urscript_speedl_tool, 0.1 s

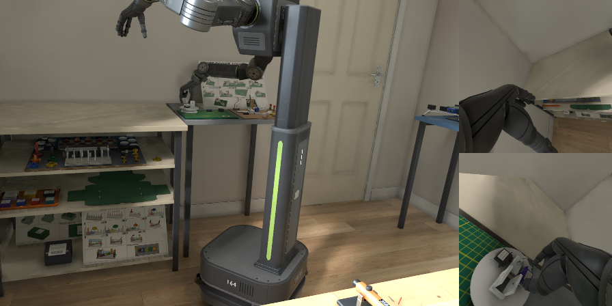R -217 345 2064, -1 100 0, -98 -1 -21, 16, tips 13 20 105, 13 60 106, 5 37 61, -8 34 55, -18 33 50. L -344 9 1434, 0 100 0, 87 0 -50, 81, tips 13 10 103, 18 -89 104, 3 -90 105, -11 -90 102, -24 -88 86. Base. Camera 1205, 2 29 96, 100 -6 0

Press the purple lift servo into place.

speedl(in_tool([0.005, 0.027, 0.005, 0.00, 0.00, 0.00]), a=5) # right
rq_move(205) # right
set_thumb([0.000, 0.000, 0.000]) # right
set_index([0.000, 0.000, 0.000]) # right
set_middle([0.000, 0.000, 0.000]) # right
set_ring([0.000, 0.000, 0.000]) # right
set_little([0.000, 0.000, 0.000]) # right
speedl(in_tool([0.000, 0.000, 0.000, 0.00, 0.00, 0.00]), a=5) # left
rq_move(0) # left
set_thumb([0.000, 0.000, 0.000]) # left
set_index([0.000, 0.000, 0.000]) # left
set_middle([0.000, 0.000, 0.000]) # left
set_ring([0.000, 0.000, 0.000]) # left
set_little([0.000, 0.000, 0.000]) # left
set_base([0.000, 0.000, 0.00])
